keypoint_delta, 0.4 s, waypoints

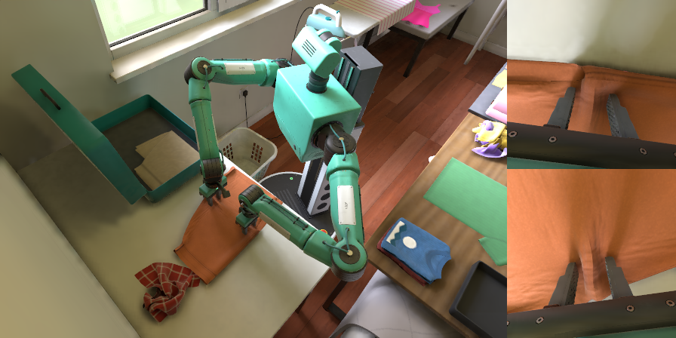R -105 1119 747, 0 100 0, -66 0 -75, 37. L 41 1120 622, 0 100 0, -67 0 -74, 42. Base. Camera 1896, 4 77 63, 100 -5 0

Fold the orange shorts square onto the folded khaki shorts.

R499504500495500494506500507 L499503499512500510492500488 B500500500
